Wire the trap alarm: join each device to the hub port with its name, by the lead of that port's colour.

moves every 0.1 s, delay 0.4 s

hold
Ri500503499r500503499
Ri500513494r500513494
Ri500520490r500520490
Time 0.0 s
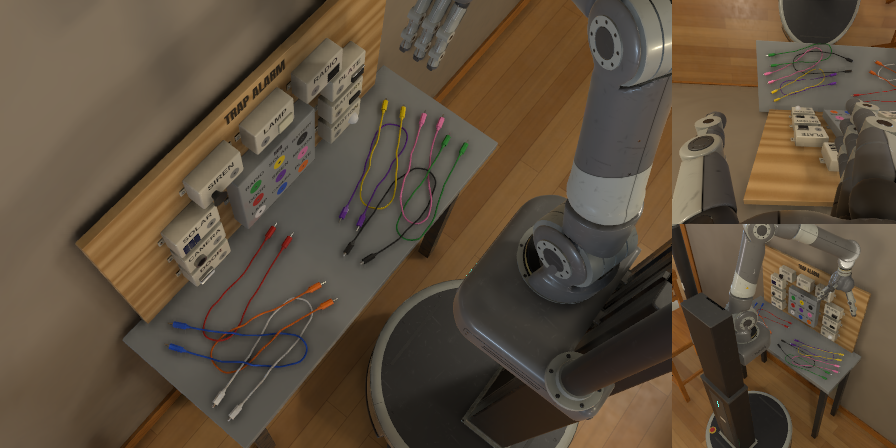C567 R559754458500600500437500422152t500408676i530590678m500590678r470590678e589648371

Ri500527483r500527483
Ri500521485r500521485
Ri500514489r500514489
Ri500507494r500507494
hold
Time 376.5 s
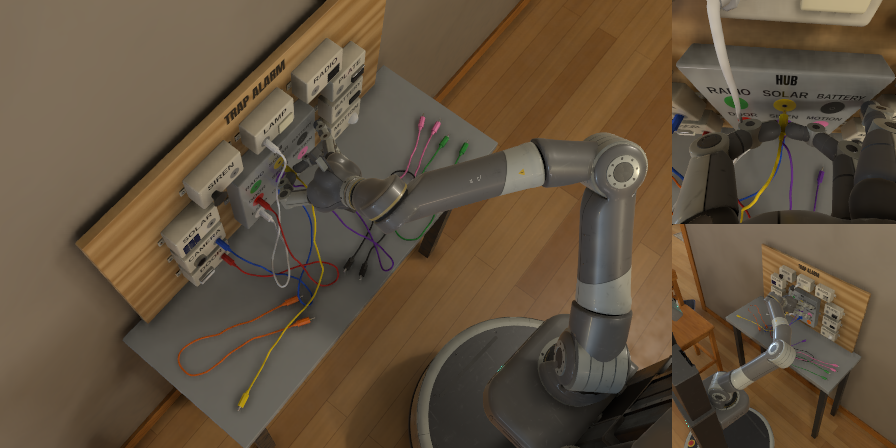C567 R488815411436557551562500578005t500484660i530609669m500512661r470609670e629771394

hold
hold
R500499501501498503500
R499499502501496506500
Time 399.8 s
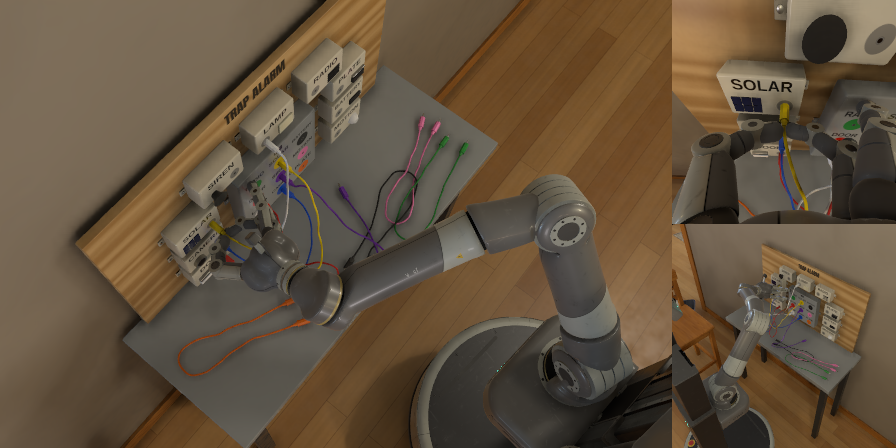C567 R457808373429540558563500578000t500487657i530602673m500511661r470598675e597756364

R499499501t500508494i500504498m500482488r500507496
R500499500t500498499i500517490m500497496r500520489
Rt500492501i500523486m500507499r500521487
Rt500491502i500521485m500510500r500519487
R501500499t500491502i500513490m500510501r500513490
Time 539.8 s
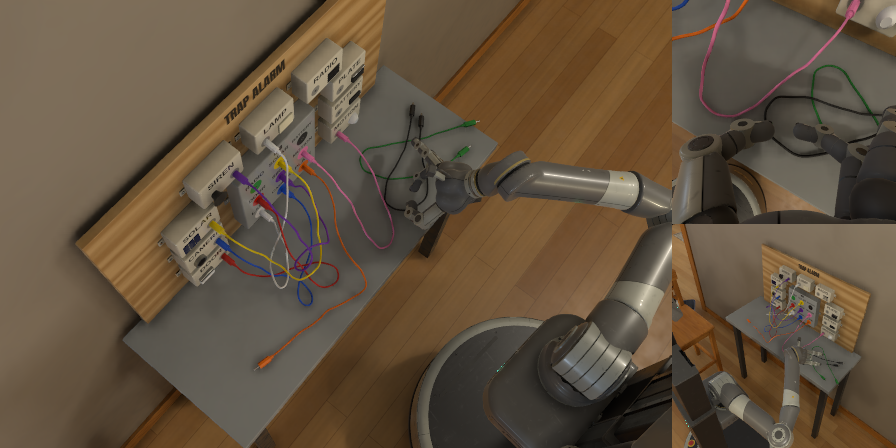C567 R553860419435574517522497597023t500476658i530624657m500522660r470622659e693836398

R500500501
hold
R501499501
R501499503
R501497506
R503493513e498501501
R505488521501501500500e499501501
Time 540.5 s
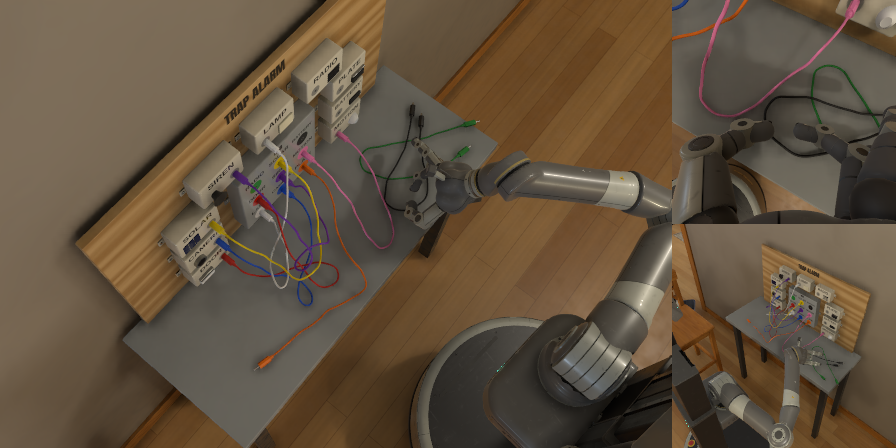C567 R554861419435574517522497597023t500476658i530625657m500522660r470622659e693836398

R506485531501507501500
R506485537502515501500
R504487536503524502500e498470500
R502490532504531502500e493462502
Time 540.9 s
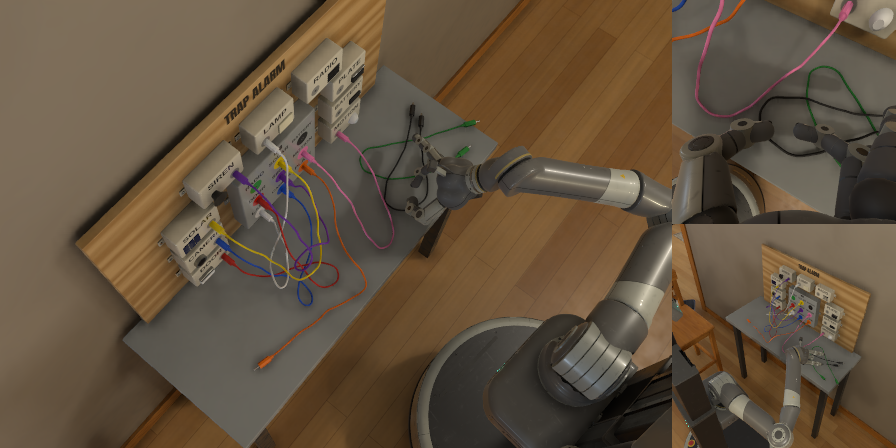C567 R554859422436574517522497597023t500476658i530625657m500522660r470622659e693836398

R501494529506533502500e485459505
R501496530507533502500e478457507
R501502533508533502500e469458510
R501508536509533502500e458465514
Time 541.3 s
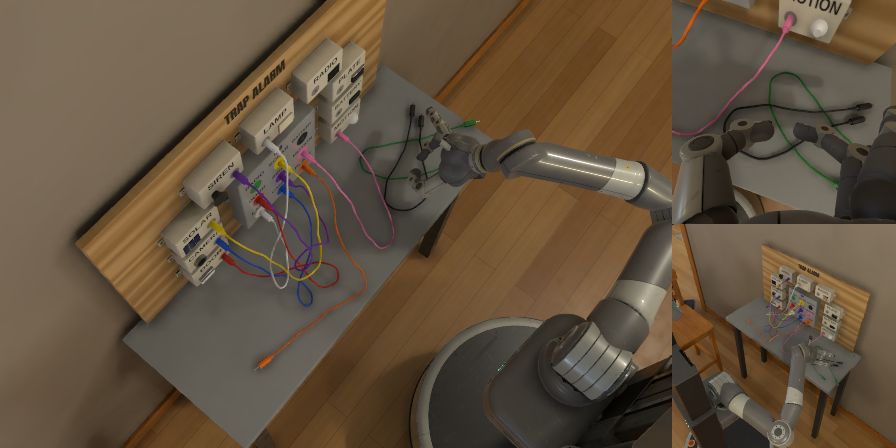C567 R557853437440573532543495590023t500476658i530625657m500522660r470622659e692829399

R500513537509531502500e452473516
R500517534510527501500e450479515
R501517527509522500500e455487513
R501514519507516499500e464495510
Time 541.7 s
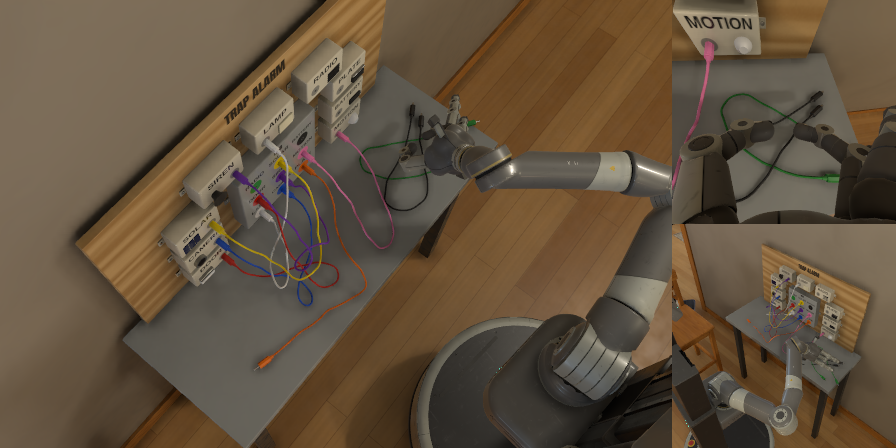C567 R558851452462567563580490559023t500476658i530625657m500522660r470622659e683811402

R500508511504509499500
R500503504
R501500500501501500500
hold
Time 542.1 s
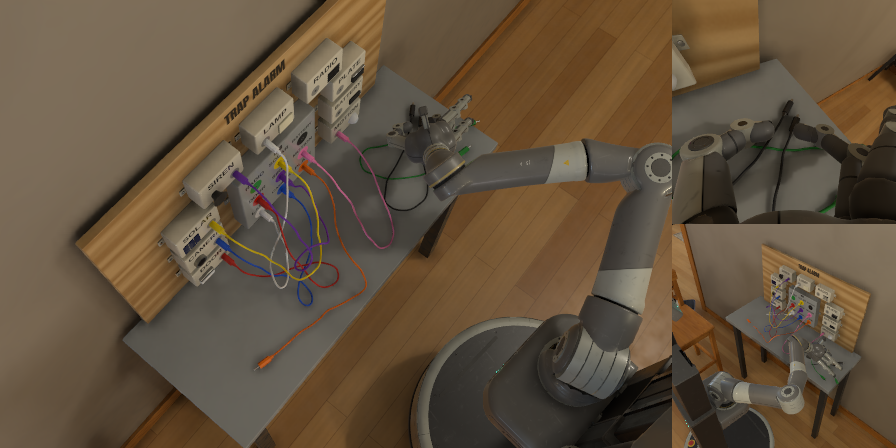C567 R558858467490557581597487521023t500476658i530625657m500522660r470622659e663803408

hold
hold
R498504506500506500500t500501500m500499500r500502498
R497508512500510499500t500503499i500498502m500496498r500501499
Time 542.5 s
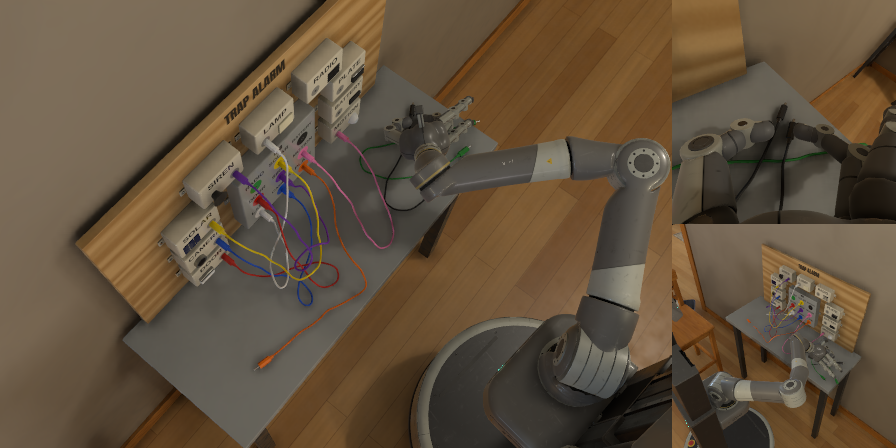C567 R559860470497554584598486512023t500476658i530625657m500522660r470622659e658802409

R497513517499509499500t500502500i500499500m500498500r500503498
R500515520500505500500t500503499i500498502m500496499r500502498e487513507
R500514517500502500500t500499500i500501499m500501501r500503497e495515506
R500511511t500502499i500499501m500496499r500499501e498511504
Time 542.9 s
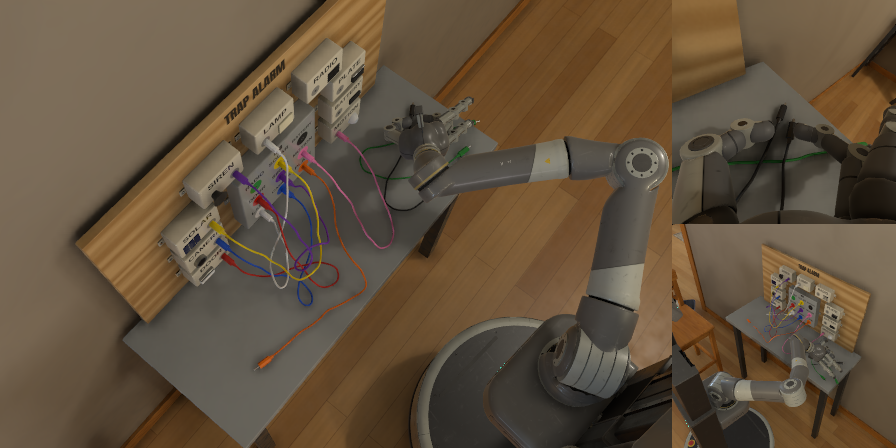C567 R559860471500554584599486509023t500476658i530625657m500522660r470622659e655802410

R501508506t500500501i500500499m500501501r500497502
Ri500503497r500495504
Ri500503497r500495505
Ri500503497m500502501r500496504
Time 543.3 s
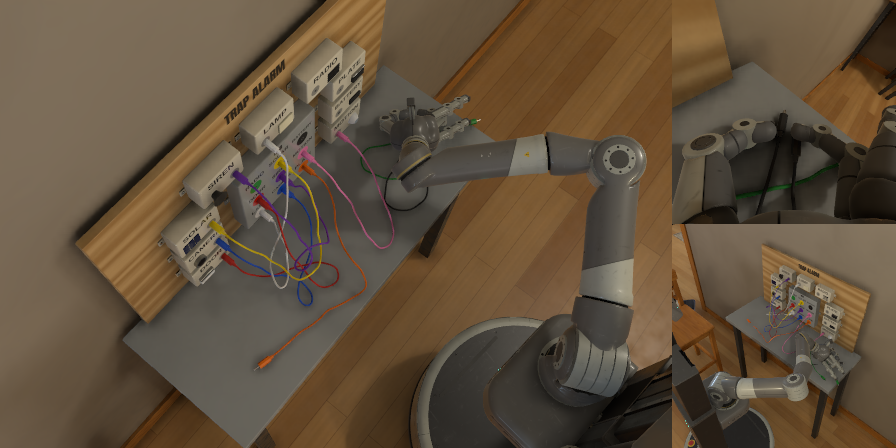C567 R558866478509554584599484500017t500478657i530624657m500518659r470627655e648805412

Ri500503497
Rt500505500i500505495m500497501
Rm500495500r500498501
Rt500505500m500495500
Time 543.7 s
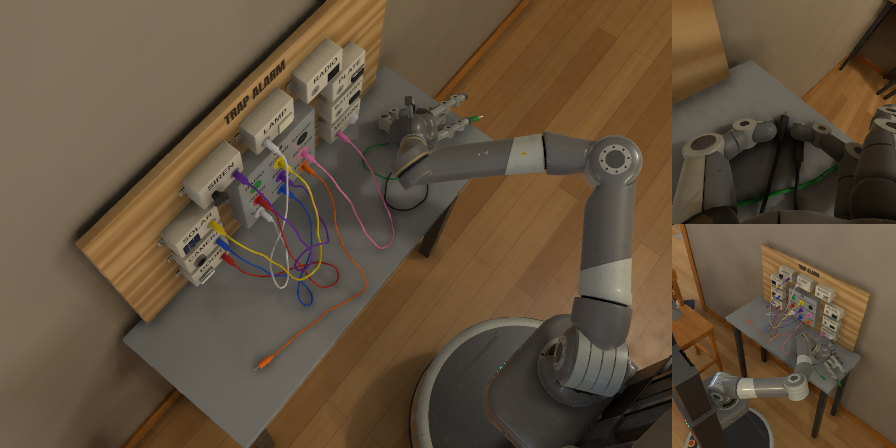C567 R558867479510554584599483499017t500478658i530621661m500519660r470628654e647806413

R500501500t500504500m500495500r500504497
Rt500504500m500495500
Rt500499500m500499500
Rt500502497i500504497m500493495r500499500
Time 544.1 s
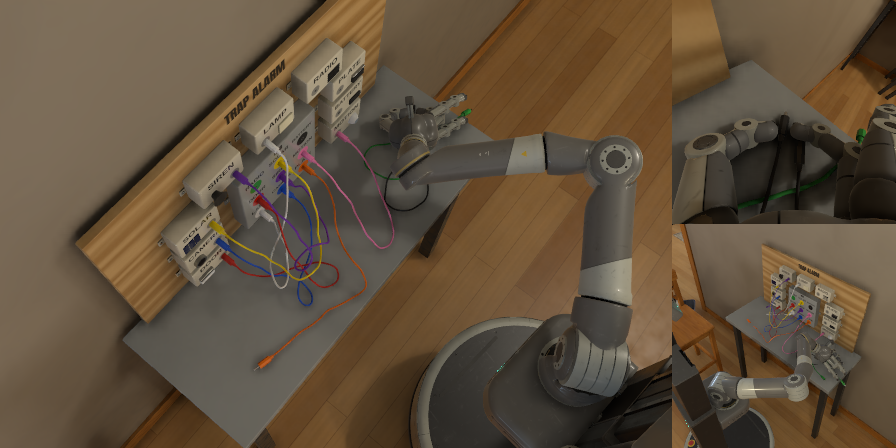C567 R558867480509554584599485500013t500481658i530619662m500517660r470621660e647807413

Rt500507495i500500499m500486491r500495505
Rt500510493i500496503m500482488r500493506
Ri500492506m500482489r500492506
Rt500511494i500492506m500481489r500492506
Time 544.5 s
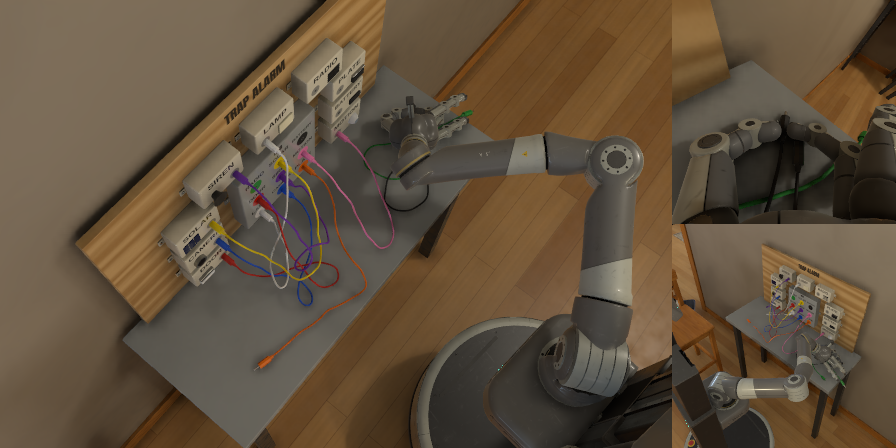C567 R558867480508554584599485500007t500484659i530619662m500514661r470624658e648807413

Ri500492505r500492506
Ri500492505r500492506
Ri500492505
R499499499t500514492i500492505m500478486r500492506
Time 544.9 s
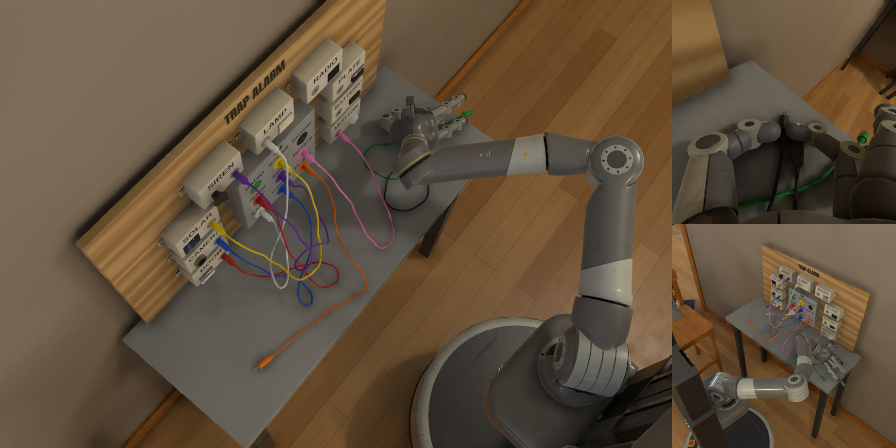C567 R558867480508554584599485500006t500484657i530616664m500513660r470621660e648807413

R499486498t500517489i500492505m500473480
R499471495500498502500t500518489i500493503m500472480r500492506e509486494
R499456486499495502500t500519488i500496502m500471479r500492505e518480490
R498449477498491503500t500516490i500496502m500475483r500492505e525476485
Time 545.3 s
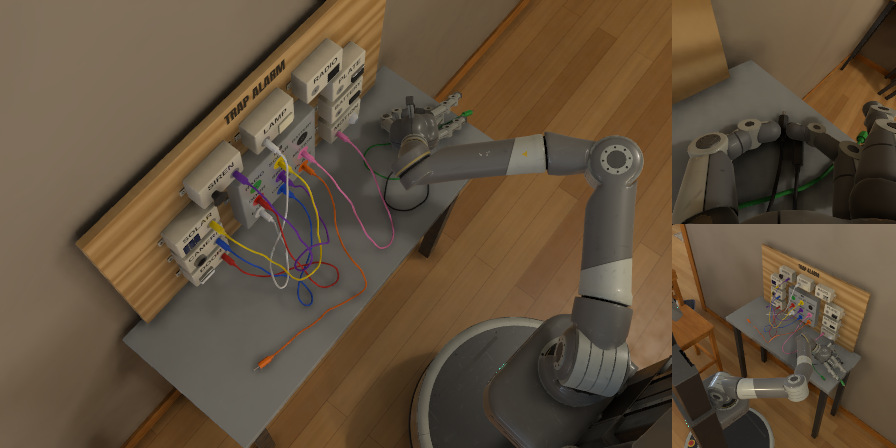C567 R558867480509554584599484500006t500484658i530606670m500513660r470619662e648807413

R496448465497487503500t500512492i500494502m500479487r500492505e531478483
R494453456496483502500t500513492i500496501m500478486r500492505e533484483
R490458451496481502500t500515490m500475483r500493504e530491485
R485463449496481502500t500517489i500501500m500473481r500496502e524496489
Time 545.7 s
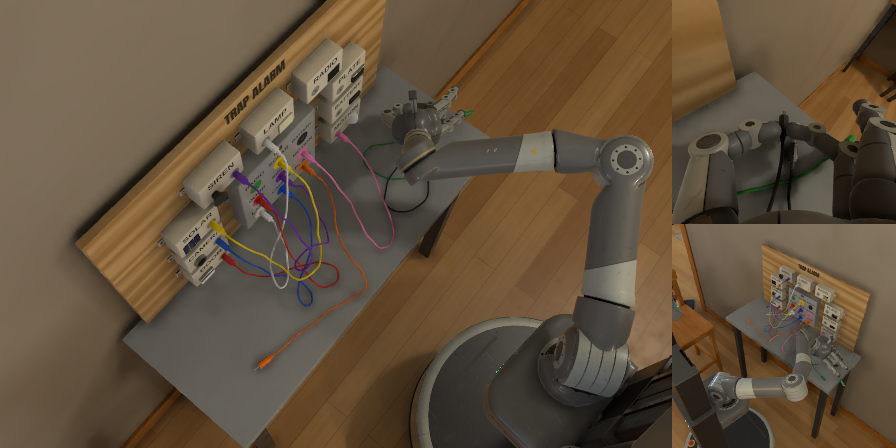C567 R558856477505555583599486504006t500484658i530597675m500513661r470609669e651801410

R481467448496481502500t500519488m500470479e516499493
R477469448497481502500i500501500r500499500e509501497
R473471449498481502500m500470478r500498500e501502501
R468473450498481502500e493501504
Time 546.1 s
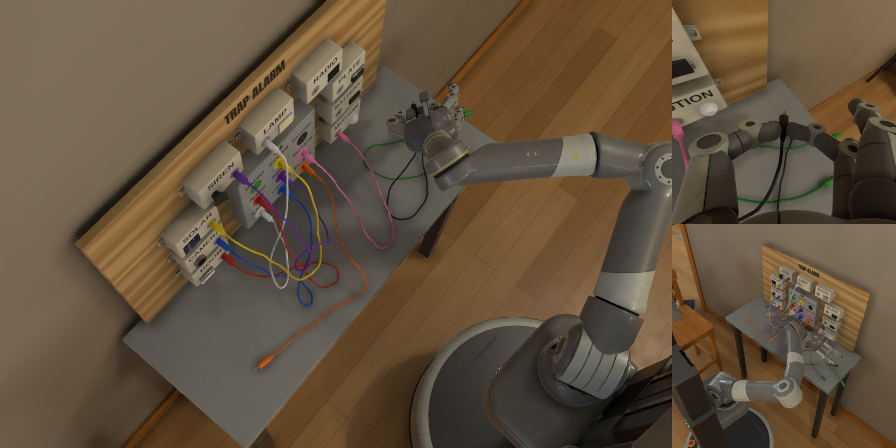C567 R554835458483559579596490527006t500484658i530593677m500513661r470600675e665793403

R462477453499481502500r500498501e483502508
R455481459499482503500e473505512
R446490473500485504500e462509516
R440498487500489504500e454513518
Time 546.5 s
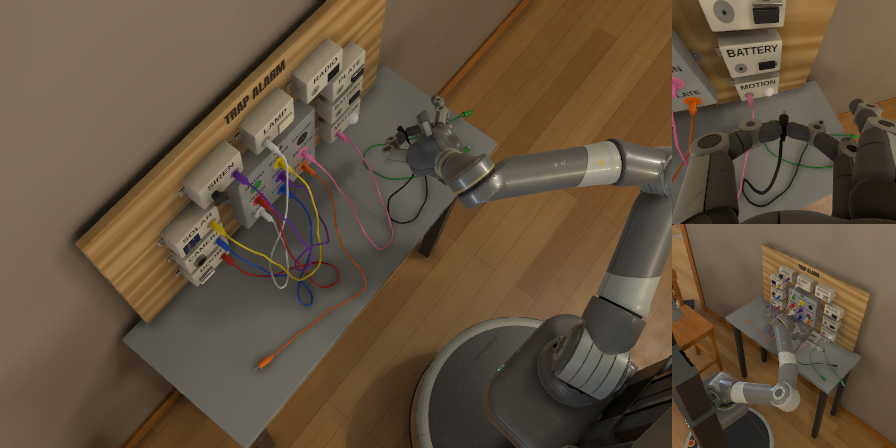C567 R545821435460561569584494554005t500485659i530594677m500513661r470597675e669793401

R441504505500493503500e453516517
R448507517500496503500e457518514
R461507521e467516510
R474504518e478511506
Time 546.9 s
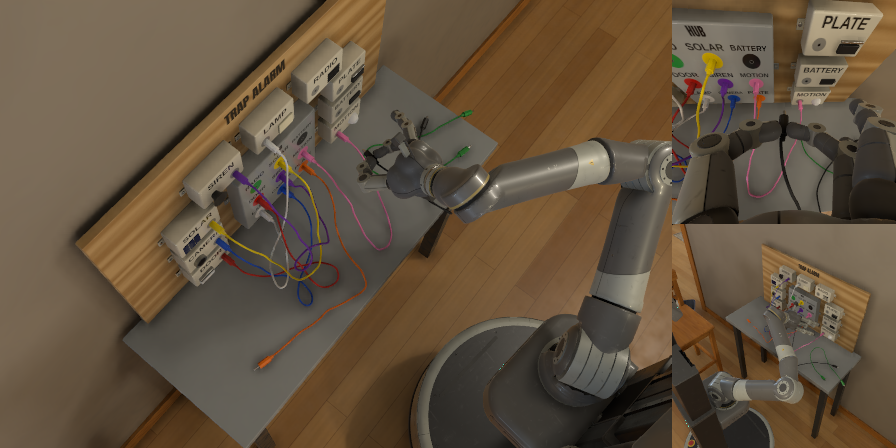C567 R525813418442559556568498573005t500485659i530594677m500513661r470595676e658794405

R487501511
hold
R500501501t500517488m500472479r500499500
Rt500514491i500497501m500476484r500496501
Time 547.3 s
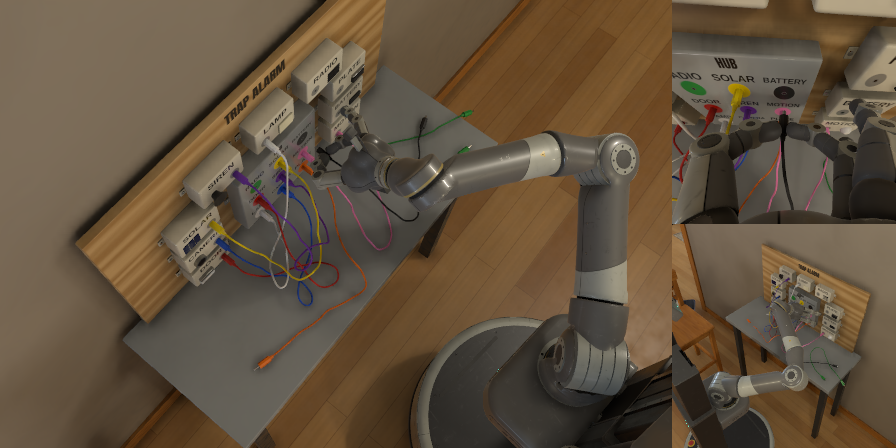C567 R503815422437558551563500578005t500485659i530594677m500513661r470595676e639800411

Rt500511493i500495502m500481488r500495502
Rt500509494i500508496m500484490r500509496
Ri500517491r500517491
Ri500517491r500517491
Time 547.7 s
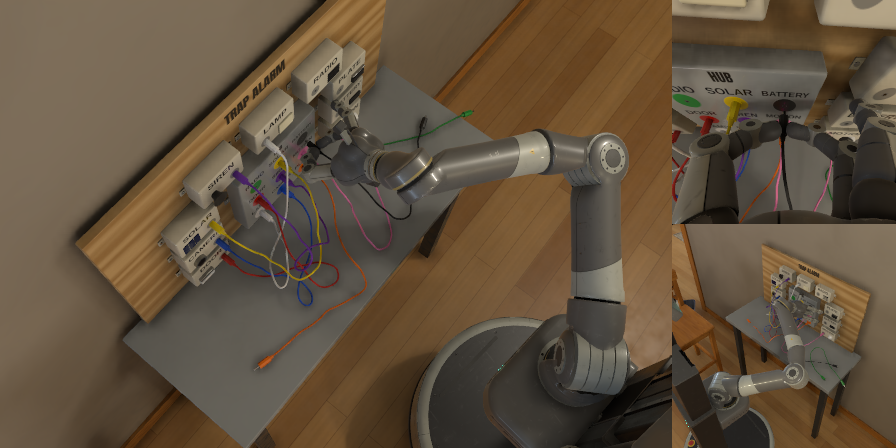C567 R499815425436557551563500578005t500485659i530594677m500513661r470595676e636801412

Ri500517490r500517489
Ri500516489r500516489
Ri500515488r500514489
Ri500510491r500510492
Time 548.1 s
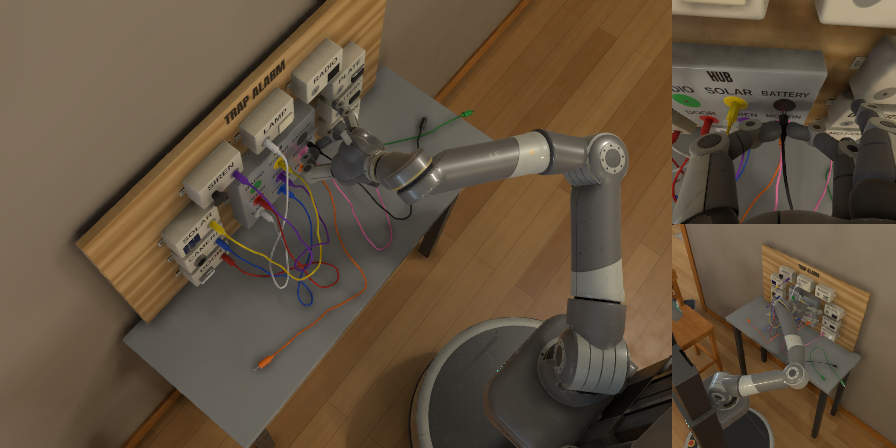C567 R499815425436557552563500578005t500484658i530600674m500513662r470600674e636801412

Rr500506495
hold
hold
R499500501
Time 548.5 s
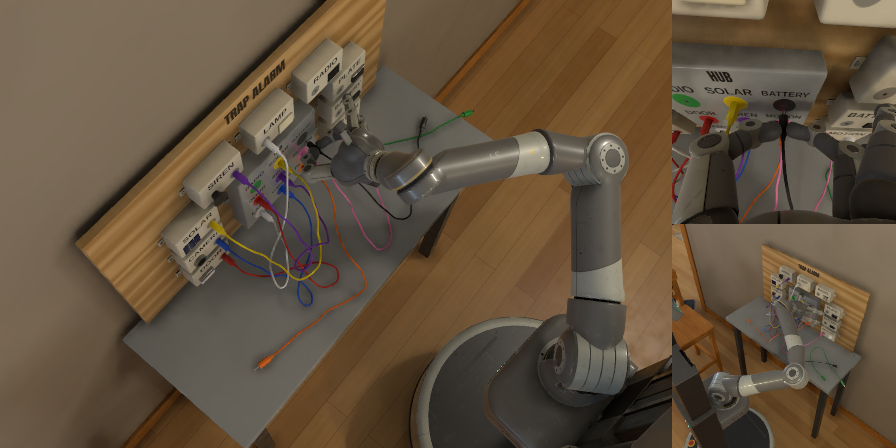C567 R499815425436557552563500578005t500484658i530620661m500513662r470620660e636801412

R498500502501500501500
R497500502
R497499502
R497499502
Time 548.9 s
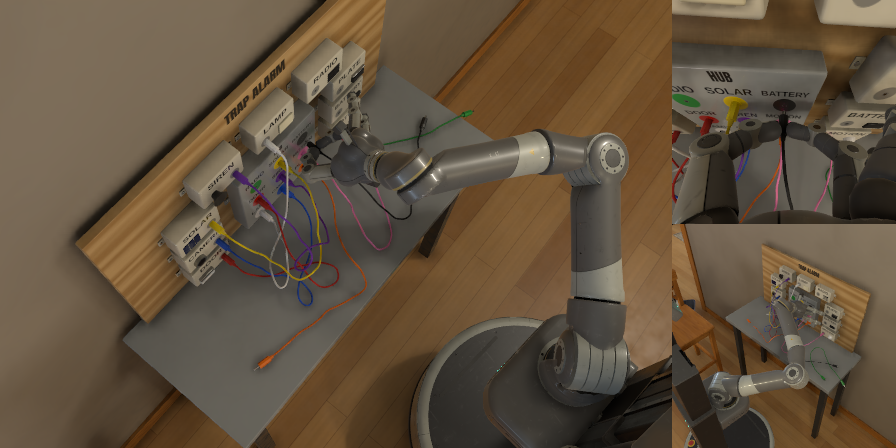C567 R499815425436557552563500578005t500484658i530626655m500513662r470626655e636801412

R498500502
R498500502
R497500502
hold
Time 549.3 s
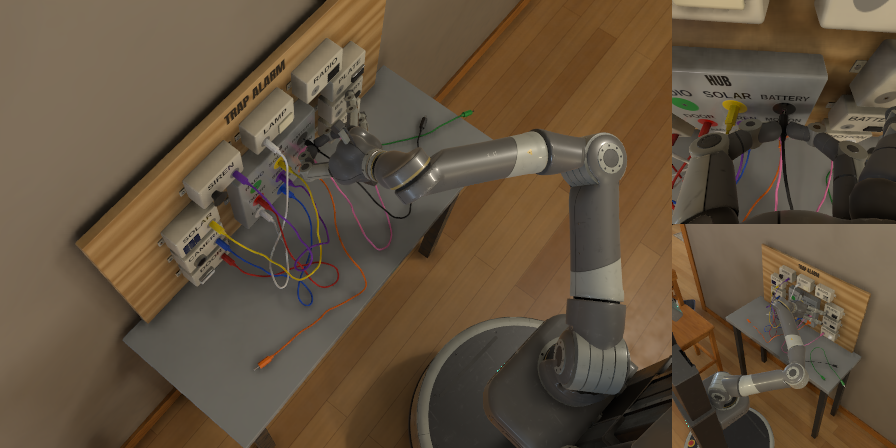C567 R498815426436556552563500578005t500484658i530626655m500513662r470626655e636801412

R499500501
hold
hold
hold
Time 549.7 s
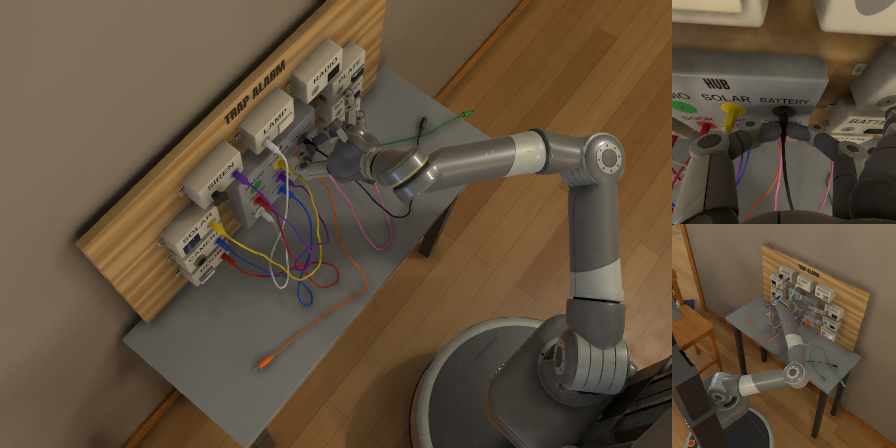C567 R497815427436556552563500578005t500484658i530626655m500513661r470626655e635802412

hold
R498500501
R497500502
R497500503
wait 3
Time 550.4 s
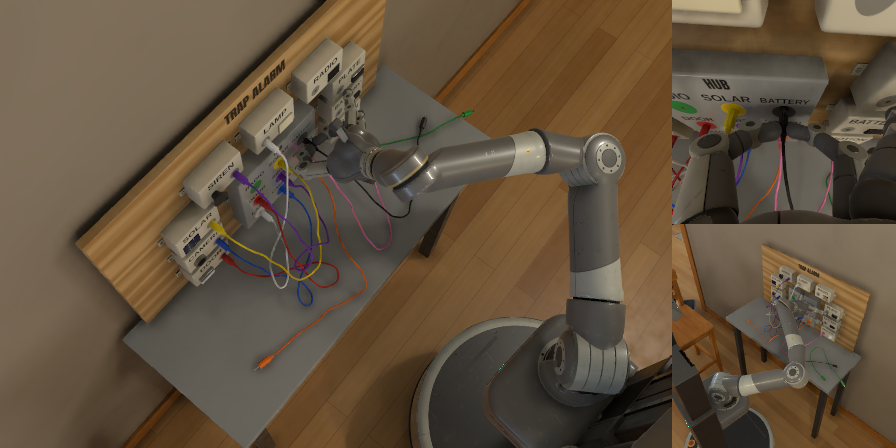C567 R497815427436556552563500578005t500484658i530626655m500513661r470626655e635802412

hold
Rt500505497m500492495
Rt500501500m500499500
Rt500498500m500501500
Rt500497500m500503500
Rt500495500m500505500
Rt500492500m500508500
Rt500495499i500499501m500506499r500499501
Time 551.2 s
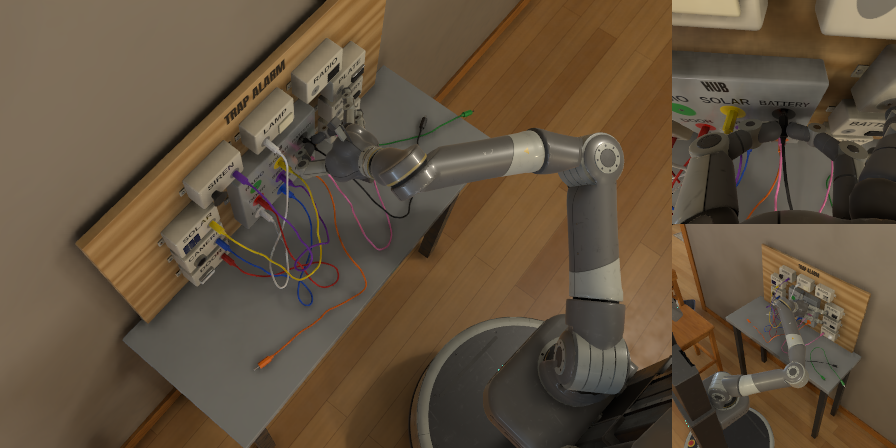C567 R496815427436556552563500578006t500484658i530626655m500513661r470626655e634802412

Rt500497500
Rt500499500m500501499
Rr500499501
hold
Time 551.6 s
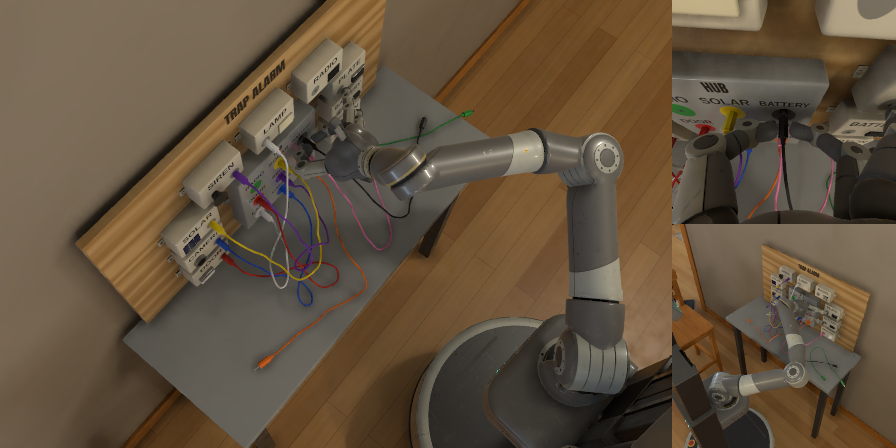C567 R496815428436556552563500578015t500480658i530626655m500518661r470626655e634802412

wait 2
R500500499
R502500498
R505500496
R507501495502500502500e508505502
R508504493504500505500e512512504
R507507494506500508500e514515504
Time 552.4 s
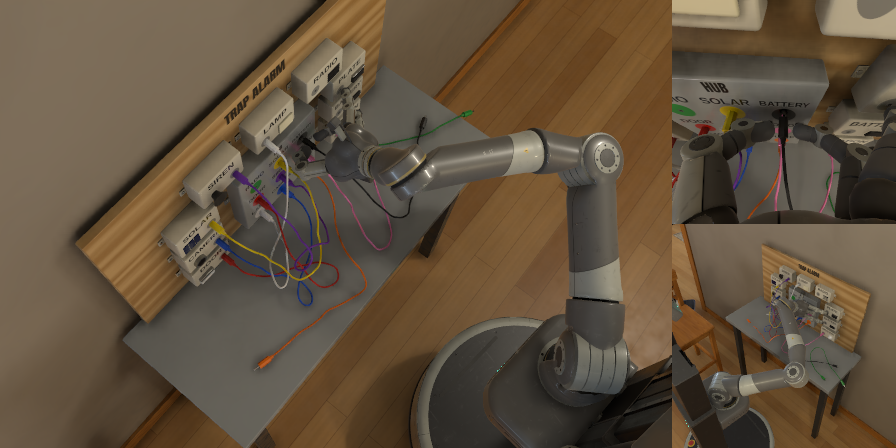C567 R496815428436556552563500578021t500476658i530625656m500521660r470625657e634802412

R505508496508500510500e514522506
R503506497507500508500
R501503499504500504500
R500501499
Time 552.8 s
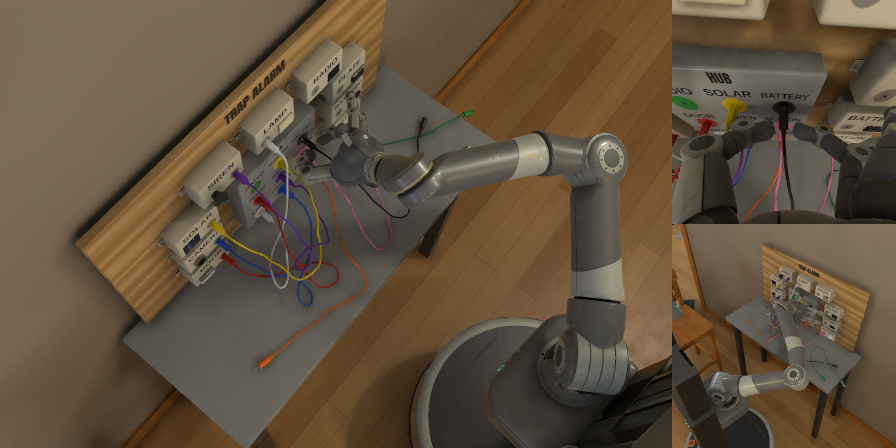C567 R499816425434552554563500578021t500476658i530625656m500521660r470625657e638804413

hold
hold
hold
R500499500500500501500t500505500m500495500
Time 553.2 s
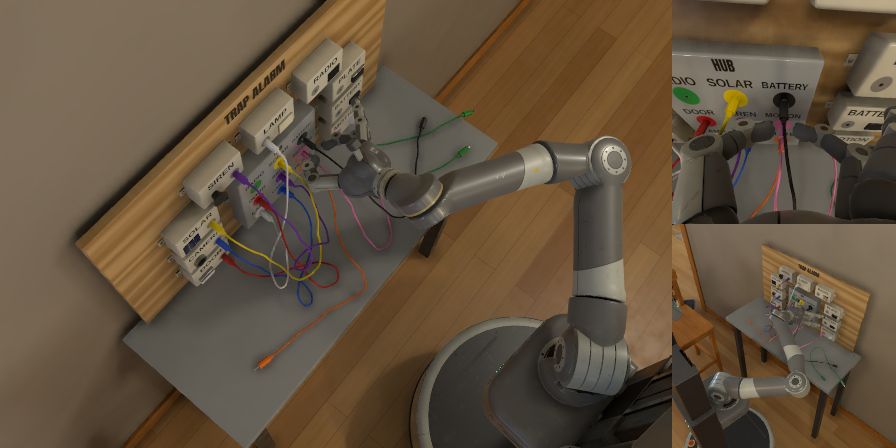C567 R500818424429540558563500578021t500476658i530625656m500521660r470625657e642810414

R500499500500499501500
Rt500505500m500495500
Rt500504500m500495500
Rt500503500m500495500
Rt500504500m500495500
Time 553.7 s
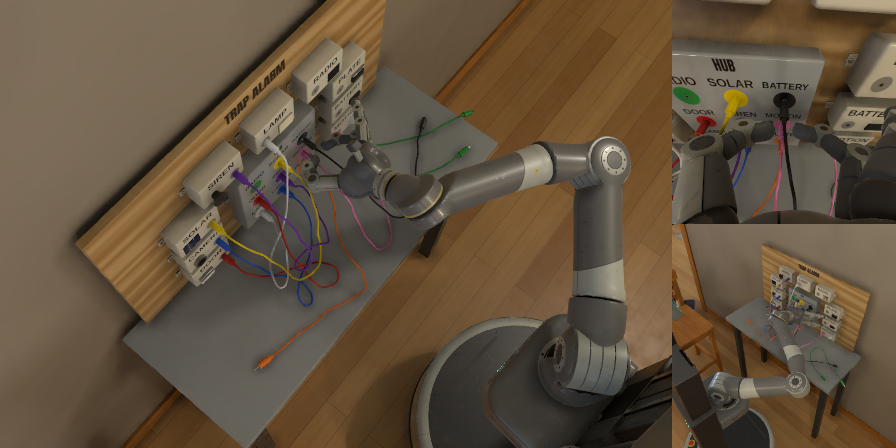C567 R500818424429539558563500578020t500477658i530625656m500520660r470625657e642811414

Rt500504500m500495500
Rt500504500m500495500
R498499502t500505500m500495500
R496499503t500505499m500494499
